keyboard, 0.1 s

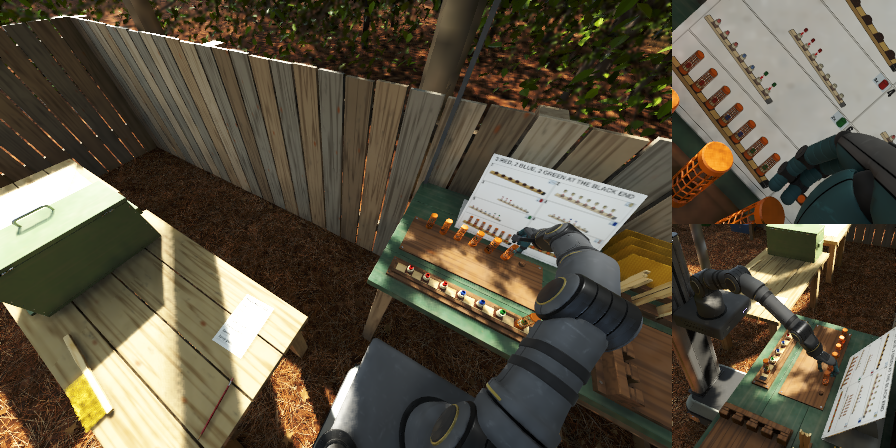R 618 640 427, 1 100 2, 52 -3 85, 33, tips 12 17 104, 20 62 105, 5 62 106. Base. Camera 725, 0 77 63, 100 0 0

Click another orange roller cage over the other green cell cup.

> f4 x1
